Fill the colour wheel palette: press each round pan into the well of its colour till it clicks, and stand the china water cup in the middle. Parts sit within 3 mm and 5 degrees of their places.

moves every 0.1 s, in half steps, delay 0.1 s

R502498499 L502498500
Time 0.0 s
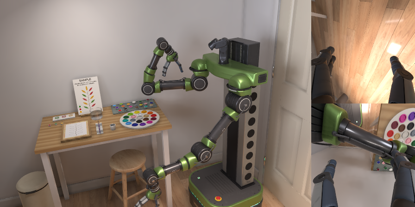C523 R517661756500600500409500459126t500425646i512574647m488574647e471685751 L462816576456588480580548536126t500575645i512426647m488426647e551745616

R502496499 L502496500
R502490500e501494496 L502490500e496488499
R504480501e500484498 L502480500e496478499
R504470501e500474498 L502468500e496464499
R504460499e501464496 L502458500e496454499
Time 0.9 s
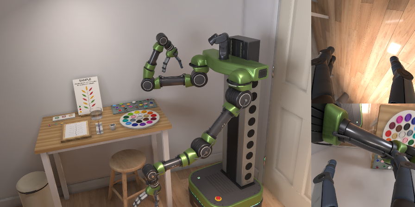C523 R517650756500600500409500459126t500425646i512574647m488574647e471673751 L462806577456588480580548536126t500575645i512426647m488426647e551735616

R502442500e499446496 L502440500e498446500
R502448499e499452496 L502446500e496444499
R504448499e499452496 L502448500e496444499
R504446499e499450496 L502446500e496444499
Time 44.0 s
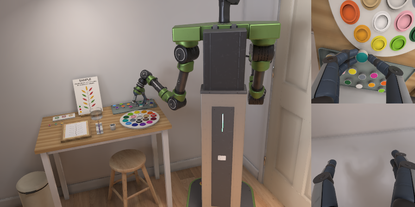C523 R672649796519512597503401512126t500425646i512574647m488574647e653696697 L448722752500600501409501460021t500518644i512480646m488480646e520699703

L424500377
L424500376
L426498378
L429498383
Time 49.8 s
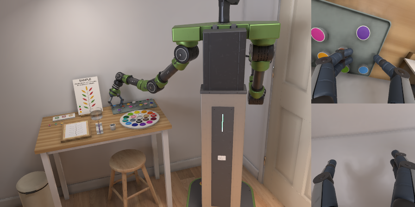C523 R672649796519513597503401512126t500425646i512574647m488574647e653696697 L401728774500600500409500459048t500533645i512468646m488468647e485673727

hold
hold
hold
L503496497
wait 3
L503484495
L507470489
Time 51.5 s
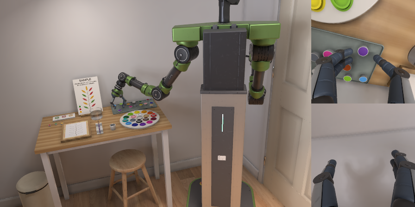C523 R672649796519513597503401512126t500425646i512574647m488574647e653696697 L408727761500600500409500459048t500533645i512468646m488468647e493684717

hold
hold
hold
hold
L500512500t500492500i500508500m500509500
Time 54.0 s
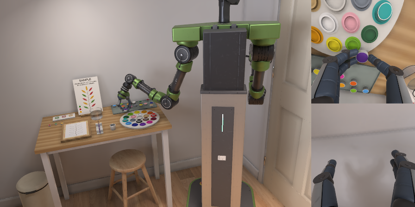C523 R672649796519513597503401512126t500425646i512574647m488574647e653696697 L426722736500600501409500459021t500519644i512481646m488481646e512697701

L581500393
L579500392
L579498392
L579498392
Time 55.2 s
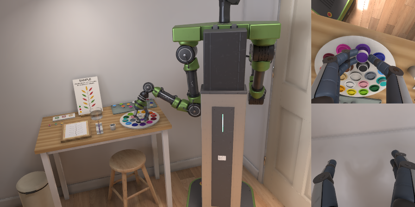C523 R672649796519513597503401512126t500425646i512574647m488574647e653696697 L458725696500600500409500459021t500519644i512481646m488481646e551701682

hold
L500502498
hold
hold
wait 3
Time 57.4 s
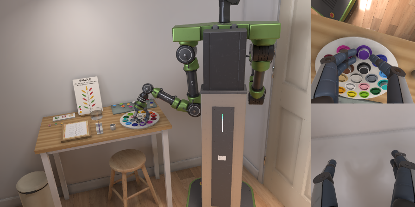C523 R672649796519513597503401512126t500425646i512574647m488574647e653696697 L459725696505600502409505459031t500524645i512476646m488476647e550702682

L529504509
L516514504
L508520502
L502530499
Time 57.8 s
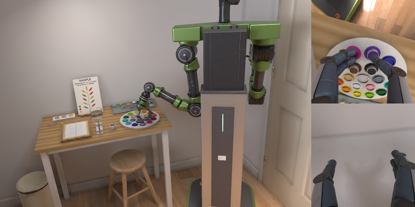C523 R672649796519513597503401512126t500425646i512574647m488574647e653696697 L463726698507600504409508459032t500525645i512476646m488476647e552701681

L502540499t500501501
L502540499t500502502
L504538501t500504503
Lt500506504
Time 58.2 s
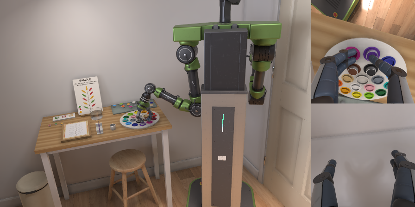C523 R673649796519512597503401512126t500425646i512574647m488574647e653696697 L463727698504600503409505459029t500521643i512476646m488476647e553701681

Lt500507505
Lt500508505
Lt500509505
L506524501t500519505i500492500m500492500
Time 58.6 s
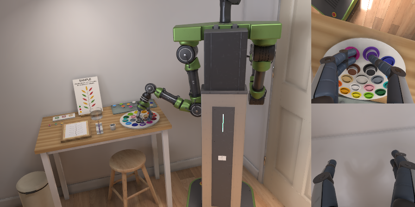C523 R673649796519512597503401512126t500425646i512574647m488574647e653696697 L463727698503600503409504459028t500521643i512476646m488476647e553701680

L506500501t500521505
L506484510t500522504
L502474523t500521503
L502474548501502496500t500516501
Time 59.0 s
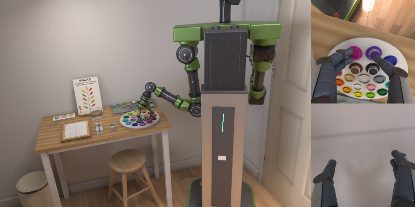C523 R672649796519513597503401512126t500425646i512574647m488574647e653696698 L464725700507600503409507459055t500541648i512468646m488468647e552701681

L506480576500502500500t500498499
L512490600500502502500t500490498
L514496617500502502500t500489498
L514498625499504504500
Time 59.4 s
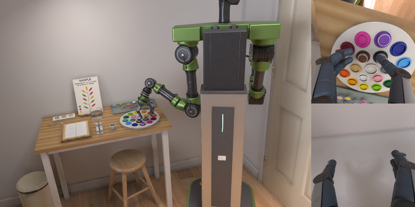C523 R672649796519512597503401512126t500425646i512574647m488574647e653696698 L465722715506600502408507460051t500536646i512468646m488468647e545702681

L513500629t500497499
L515500630501504504500
L515498628501504504500t500499500
L515498628
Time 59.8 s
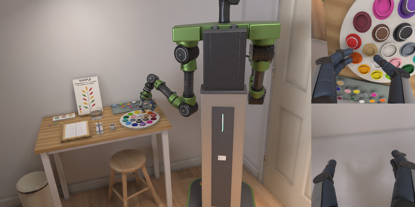C523 R672649796519513597503401512126t500425646i512574647m488574647e653696697 L467722739503600501407503463048t500533645i512468646m488468647e536702687

L515498628499504504500
L515498630
L515498630499504504500
L513500621
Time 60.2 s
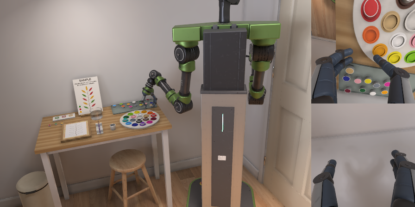C523 R672649796519513597503401512126t500425646i512574647m488574647e653696697 L469722759502600500407501464048t500533645i512468646m488468647e529701699

L513506611501504504500
L511516587
L507526562
L504530534
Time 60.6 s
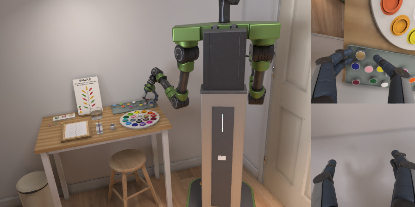C523 R672649796519513597503401512126t500425646i512574647m488574647e653696697 L471725775500600500406499466048t500533645i512468646m488468647e525698709

L503526513
L501518502
hold
hold
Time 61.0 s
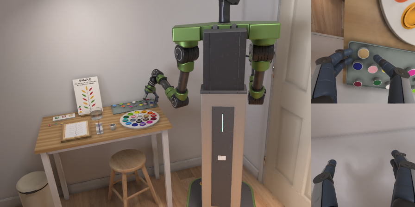C523 R672649796519513597503401512126t500425646i512574647m488574647e653696697 L471728777500600500406500466048t500533645i512468646m488468647e525698710

hold
hold
L499512496t500492500i500508500m500509500
L498524493t500488500i500511500m500512500
L500524494t500488500i500511500m500512500
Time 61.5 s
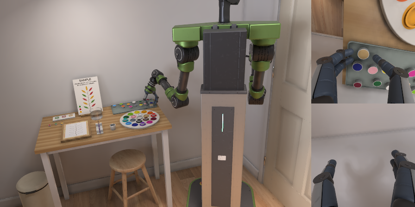C523 R672649796519513597503401512126t500425646i512574647m488574647e653696697 L471730777500600500406500466035t500527646i512474646m488474647e526698709

Lt500498500i500501500m500501500
Lt500495499i500503500m500504499
Lt500491497i500507499m500508498
L500498498t500486495i500511497m500511497
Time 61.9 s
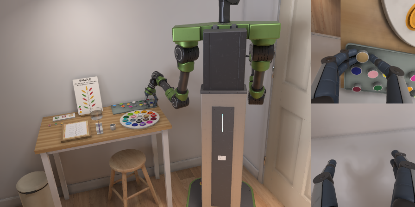C523 R672649796519513597503401512126t500425646i512574647m488574647e653696697 L471732777500600500406500466023t500520645i512479646m488480646e526699708

Lm500510497
Lm500511497
L500496498
L500486498t500491497i500507498m500509497
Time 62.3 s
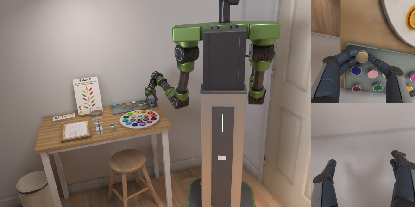C523 R672649796519513597503401512126t500425646i512574647m488574647e653696697 L471732777500600500406500466021t500519644i512481646m488480646e526699708

L499472496
L497454487
L495442472
L491450438
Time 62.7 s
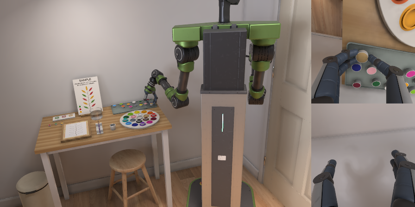C523 R672649796519513597503401512126t500425646i512574647m488574647e653696697 L470726775500600500406500466022t500519644i512480646m488480646e525698709

L485470405
L479488379
L478496368
L476498366
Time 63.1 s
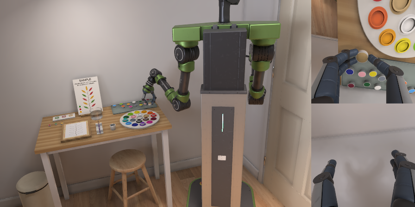C523 R672649796519512597503401512126t500425646i512574647m488574647e653696697 L467722758500600501406500466022t500519644i512480646m488480646e529701698

L478498368
L480500377
L482502390t500490497i500508498m500511497
L485508414i500509497
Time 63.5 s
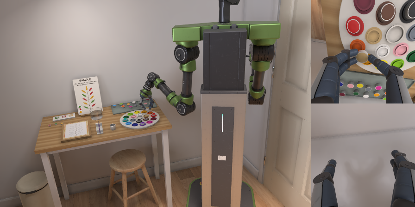C523 R672649796519513597503401512126t500425646i512574647m488574647e653696697 L464722735500600501406500466022t500519644i512481646m488480646e536702687

L490514435
L493516461
L498516483
L500512494
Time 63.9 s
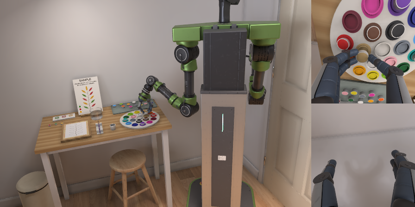C523 R672649796519513597503401512126t500425646i512574647m488574647e653696697 L462725729500600500406500466021t500519645i512481646m488481646e540702683

L500506498
hold
hold
L500508500t500492497i500506498m500508497
L500518500t500497499i500502499m500503499
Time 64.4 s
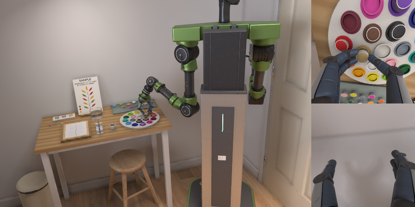C523 R672649796519513597503401512126t500425646i512574647m488574647e653696697 L462726729500600500406500466022t500519645i512481646m488481646e540702683

L500522500t500501500i500499500m500499500
L500518498t500502500i500498500m500498500
L500506498t500503500i500497500m500497500
L500492498500500498500i500497500
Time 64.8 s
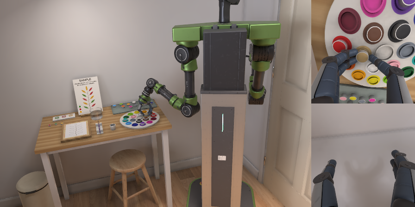C523 R672649796519513597503401512126t500425646i512574647m488574647e653696697 L462729729500600500406500466027t500522645i512479646m488478647e541702682

L502478499502500492500i500498500m500498500
L506470500503500488500t500502500m500498500
L519474505505500489500i500499500
L534484511505500489500
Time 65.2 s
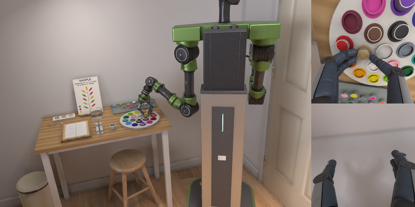C523 R672649796519513597503401512126t500425646i512574647m488574647e653696697 L463725729505600502406505466031t500524645i512477646m488476647e539702684

L536496511t500501501
L529504507
L516514502500500498500
L506520500
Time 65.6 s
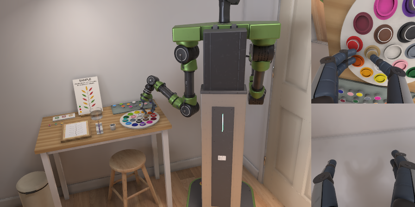C523 R672649796519513597503401512126t500425646i512574647m488574647e653696697 L469726731507600503406508466032t500525646i512476646m488476647e540702683

L502530499
L502542499
L504542499t500502501
hold
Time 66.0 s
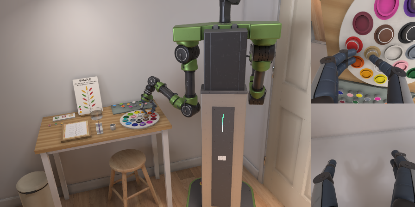C523 R673649796519512597503401512126t500425646i512574647m488574647e653696697 L468727731505600503406505465030t500523643i512476646m488476647e541702682

Lt500504503
hold
Lt500505504i500499501
hold
L506522501t500515504i500490501m500492500
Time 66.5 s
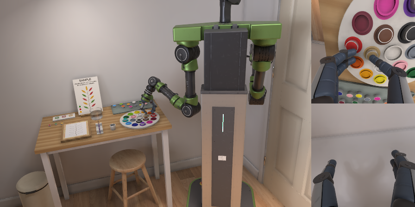C523 R673649796519512597503401512126t500425646i512574647m488574647e653696697 L468727731504600503406504465030t500523643i512476646m488476647e541702682

L506500501t500517504i500488500
L498482508t500518504i500490500m500494500
L482472520t500517503i500498500
L461472542501500496500
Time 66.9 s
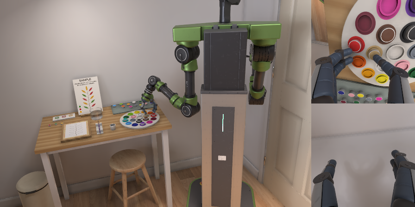C523 R672649797519513597503401512126t500425646i512574647m488574647e653696698 L468725733507600503406507466055t500540647i512466647m488468647e539702684

L444480564500500500500t500497499i500502500
L431488586t500492498
L423494600499500504500t500492498
L417498607499500504500t500495499
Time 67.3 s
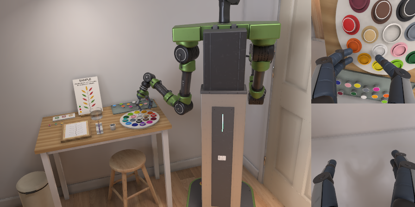C523 R672649796519512597503401512126t500425646i512574647m488574647e653696698 L458722745507600502406507466051t500536646i512467647m488468647e527701696

L415498606499500506500
L415498606
L417498607500500506500
L417498607500500506500
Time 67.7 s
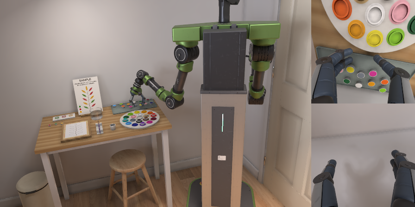C523 R672649796519513597503401512126t500425646i512574647m488574647e653696697 L443722763505600501406504466048t500533645i512467647m488468647e513695711

L417498607500500506500
L420500603500500506500
L424504594500500506500
L439514577
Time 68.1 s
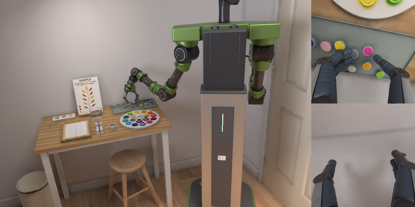C523 R672649796519513597503401512126t500425646i512574647m488574647e653696697 L429723781502600500406502465048t500533645i512467647m488468647e501685725

L458524553
L478530530
L491526512
L498518501
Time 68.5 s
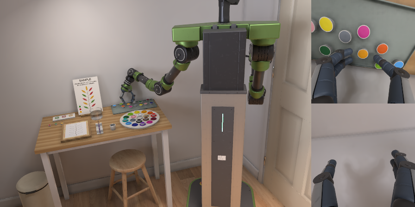C523 R672649796519513597503401512126t500425646i512574647m488574647e653696697 L423727789501600500406501465048t500533645i512467647m488468647e497679731

hold
L500502498500500502500
hold
L502498499
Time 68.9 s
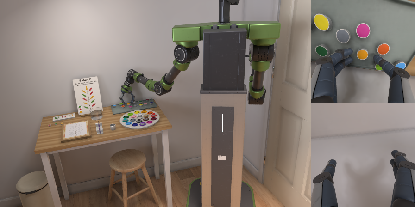C523 R672649796519513597503401512126t500425646i512574647m488574647e653696697 L423729789500600500406500466048t500533645i512467647m488468647e497679731

hold
L503500497t500496500i500504500m500504500
L500510498t500488500i500512500m500512500
L500520498t500488500i500512500m500512500
L500520498t500489500i500512500m500511500
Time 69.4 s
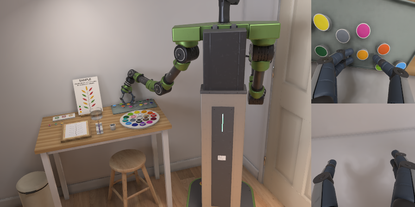C523 R672649796519513597503401512126t500425646i512574647m488574647e653696697 L423730789500600500406500466034t500526646i512474647m488475647e497680731

Lt500496499i500503499m500503499
Lt500492497i500506498m500506498
Lt500488495i500509496m500510496
Li500509497m500510497
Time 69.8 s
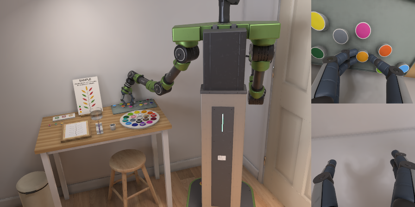C523 R672649796519512597503401512126t500425646i512574647m488574647e653696697 L423732789500600500406500466023t500520645i512480646m488480646e497680731

Li500509497
hold
L502496499
L502486499
L503470497
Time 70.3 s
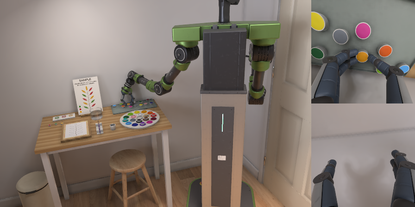C523 R672649796519513597503401512126t500425646i512574647m488574647e653696697 L423731789500600500406500466022t500519644i512480646m488481646e497680731

L512450486
L524438469
L548450440
L569470414
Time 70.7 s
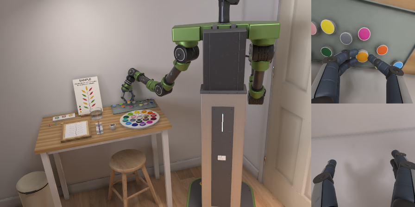C523 R672649796519513597503401512126t500425646i512574647m488574647e653696697 L426723785500600500406500466022t500519644i512480646m488481646e500683727

L584490397
L590496391
L591498387
L591500387
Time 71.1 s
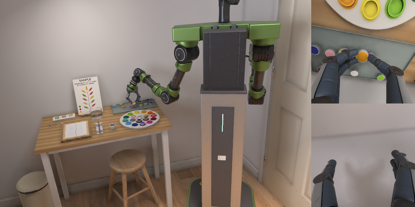C523 R672649796519513597503401512126t500425646i512574647m488574647e653696697 L440722768499600500406500466022t500519644i512480646m488481646e512694713

L587500394
L578502404
L563508423
L545514443
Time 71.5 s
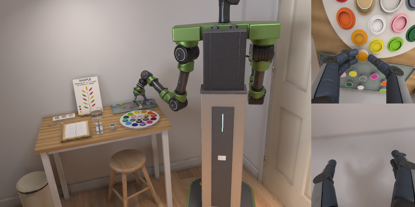C523 R672649796519513597503401512126t500425646i512574647m488574647e653696697 L454722752499600500406500466022t500519644i512480646m488481646e525700699

L527518468
L512518485
hold
hold
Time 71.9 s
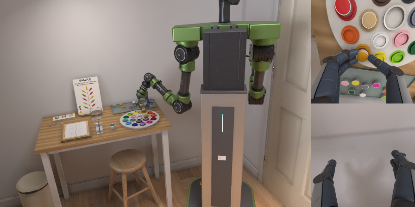C523 R672649796519513597503401512126t500425646i512574647m488574647e653696697 L457725748500600500406500466022t500519644i512480646m488481646e529701695

L500500498
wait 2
L500508498t500495499i500505499m500505499
L498516500t500499500i500501500m500501500
L498520500t500501500i500499500m500499500
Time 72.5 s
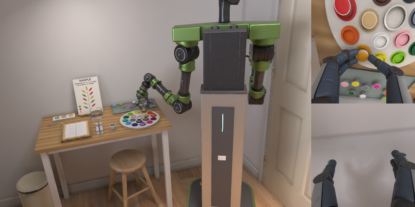C523 R672649796519513597503401512126t500425646i512574647m488574647e653696697 L457726748500600500406500466022t500520645i512480646m488480646e529701695

L498516500t500503500i500497500m500497500
L500504498
L503492497500500498500
L504480499504500493500t500501500m500498500
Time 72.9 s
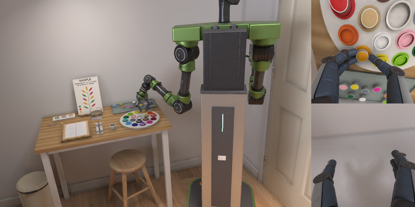C523 R672649796519513597503401512126t500425646i512574647m488574647e653696697 L457729748500600500406500465028t500523645i512477646m488478647e529701695

L508474500505500489500t500502500i500499500
L521476505505500487500
L535486509505500489500i500499500m500499500
L536496511t500501500
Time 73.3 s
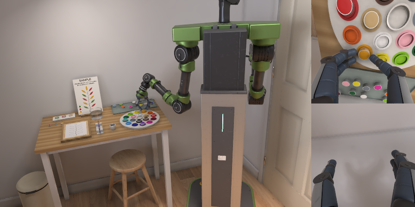C523 R672649796519513597503401512126t500425646i512574647m488574647e653696697 L459725748506600502406506466031t500524645i512477646m488476647e528701696

L529504507i500499500
L516512504
L506520500
L502530499
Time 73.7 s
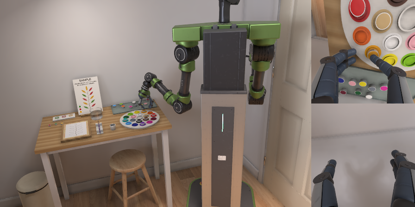C523 R672649796519513597503401512126t500425646i512574647m488574647e653696697 L463726750507600503406508466032t500525645i512476646m488476647e529701695

L502540499t500501501
L504540499
Lt500504503
L506536500t500505504
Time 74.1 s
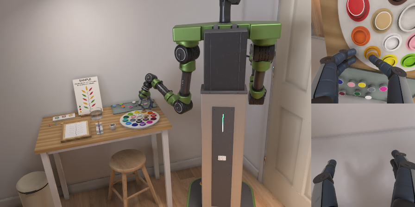C523 R673649796519512597503401512126t500425646i512574647m488574647e653696697 L463727750504600503406505465029t500522643i512476646m488476647e530701694

Lt500506504
Lt500507505
L506536500501502490500t500508505
Lt500508505
